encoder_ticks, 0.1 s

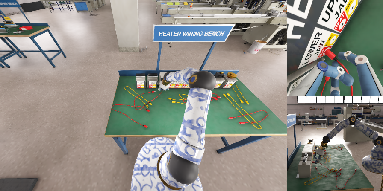R joints 23 49 29 88 -45 26 -152, 698 -36 44, 45 -1 -89, -89 -2 -45, 25, tips 0 27 99, 15 8 146, -16 9 146. Torso joints 539. Base. Head 0 49. Camera 18 151 711, 66 0 -75, 0 -100 0
2306,2601,2374,3045,1539,2349,319,25,0,27,99,15,8,146,-16,9,146,539,0,0,2048,2048,2603

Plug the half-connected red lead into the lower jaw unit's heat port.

2306,2599,2374,3048,1540,2349,320,25,0,28,101,15,8,146,-15,9,147,539,0,0,2048,2048,2603
